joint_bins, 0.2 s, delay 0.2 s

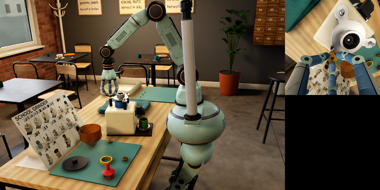R joints -12 16 112 -1 47 -101, 430 91 242, 1 0 -100, -40 91 0, 20, tips 0 -17 146, 17 9 146, -16 9 146. Torso joints 313. Base. Camera -233 1433 738, 31 -89 -33, -95 -31 -3

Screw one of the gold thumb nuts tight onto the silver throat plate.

127 128 128 127 128 221 13 128 125 130 132 130 130 123 130 131 128 128 128 128
